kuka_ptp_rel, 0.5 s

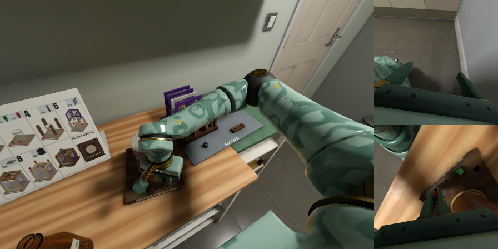R joints 93 26 -102 119 -130 96 -75, 366 -68 892, -1 0 -100, 63 78 0, 12. L joints -5 26 -55 40 70 -64 17, -97 336 468, -71 -1 -71, 12 98 -13, 110. Torso joints 311. Base. Head -27 44. Camera 150 -37 1350, 64 -32 -70, -45 -89 0

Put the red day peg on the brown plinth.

R: PTP_REL {A1 -0.32, A2 0.05, A3 -0.29, A4 -0.06, A5 -0.33, A6 -0.31, A7 0.13}
R: GRIP(0.0)
